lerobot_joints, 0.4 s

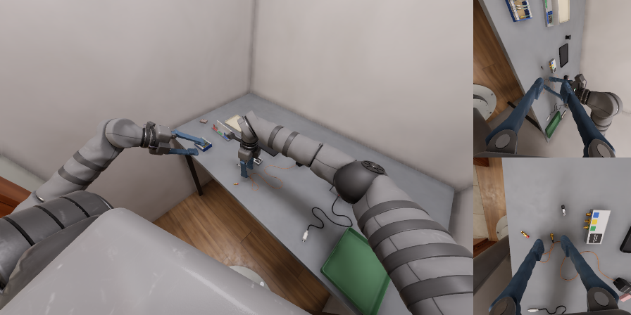R joints 75 -12 -89 61 -138 105 -45, 505 174 48, 0 0 -100, 100 -8 0, 38. L joints -30 52 37 132 -113 72 39, 426 360 188, 64 -50 -58, 38 -45 81, 38. Camera 91 33 624, 60 28 -75, 42 -91 0
{"right_j1.pos": 74.9, "right_j2.pos": -12.0, "right_j3.pos": -88.7, "right_j4.pos": 60.9, "right_j5.pos": -138.1, "right_j6.pos": 104.7, "right_j7.pos": -45.0, "right_grip.pos": 30, "left_j1.pos": -29.9, "left_j2.pos": 52.2, "left_j3.pos": 37.5, "left_j4.pos": 131.9, "left_j5.pos": -113.5, "left_j6.pos": 72.0, "left_j7.pos": 39.4, "left_grip.pos": 31}

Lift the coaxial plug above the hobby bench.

{"right_j1.pos": 72.4, "right_j2.pos": -13.4, "right_j3.pos": -89.5, "right_j4.pos": 57.4, "right_j5.pos": -138.6, "right_j6.pos": 101.9, "right_j7.pos": -44.8, "right_grip.pos": 18, "left_j1.pos": -30.0, "left_j2.pos": 52.2, "left_j3.pos": 37.5, "left_j4.pos": 132.0, "left_j5.pos": -113.5, "left_j6.pos": 72.0, "left_j7.pos": 39.4, "left_grip.pos": 31}
